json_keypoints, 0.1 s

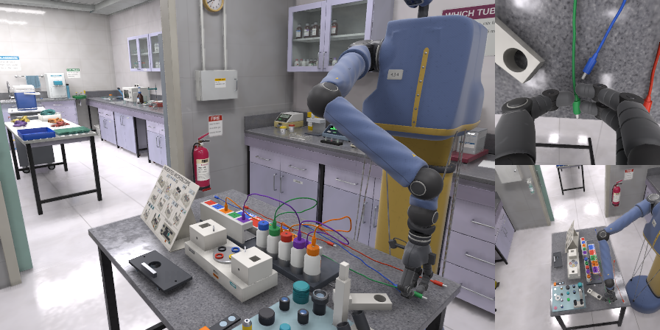R 660 254 24, 0 1 -100, -99 12 0, 4, tips 0 -16 158, 15 6 160, -15 14 160. Base. Camera 1669 499 690, -71 -65 -27, -68 74 -1
{"arm": {"points": [660.3, 252.8, 143.7, 672.1, 252.5, 23.6, 648.5, 255.4, 23.7], "thumb": [0.0, -16.2, 158.5], "index": [15.2, 5.8, 160.0], "middle": [-15.2, 14.5, 160.2]}, "base": [0.0, 0.0, 0.000]}

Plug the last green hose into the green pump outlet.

{"arm": {"points": [660.5, 252.8, 146.5, 670.3, 252.7, 26.5, 650.4, 255.1, 26.6], "thumb": [0.0, -13.5, 157.4], "index": [15.2, 3.4, 158.9], "middle": [-15.2, 11.2, 158.8]}, "base": [-0.1, 0.0, 0.000]}
